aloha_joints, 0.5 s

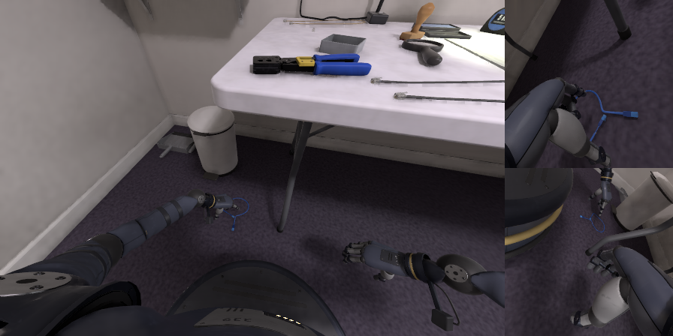R joints 46 93 -93 124 102 -21 -58, 289 -311 257, 0 0 -100, 42 91 0, 75, tips 15 2 124, 21 92 125, 4 92 125, -12 93 122, -28 94 108. L joints 22 36 -49 76 69 -38 -43, 488 192 87, 0 0 -100, -57 82 0, 72, tips 15 12 123, 15 -105 124, 6 -44 74, -10 -40 66, -21 -39 59. Torso joints 155. Base. Head 9 49. Camera 127 12 864, 65 10 -75, 15 -99 0
[0.377, 0.635, -0.855, 1.321, 1.211, -0.666, -0.755, 0.75, 0.015, 0.012, 0.123, 0.015, -0.105, 0.124, 0.006, -0.044, 0.074, -0.010, -0.040, 0.066, -0.021, -0.039, 0.059, 0.808, 1.626, -1.630, 2.170, 1.773, -0.374, -1.009, 0.79, 0.015, 0.002, 0.124, 0.021, 0.092, 0.125, 0.004, 0.092, 0.125, -0.012, 0.093, 0.122, -0.028, 0.094, 0.108, 0.155, 0.000, 0.000, 0.000, 0.152, 0.852]

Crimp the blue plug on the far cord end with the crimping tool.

[0.397, 0.578, -0.805, 1.184, 1.347, -0.682, -0.770, 0.49, 0.015, -0.006, 0.125, 0.015, -0.090, 0.126, 0.006, -0.044, 0.074, -0.010, -0.040, 0.066, -0.021, -0.040, 0.059, 0.808, 1.625, -1.630, 2.170, 1.773, -0.373, -1.009, 0.78, 0.015, 0.001, 0.124, 0.021, 0.092, 0.125, 0.004, 0.092, 0.125, -0.012, 0.093, 0.122, -0.028, 0.094, 0.108, 0.155, 0.000, 0.000, 0.000, 0.153, 0.851]
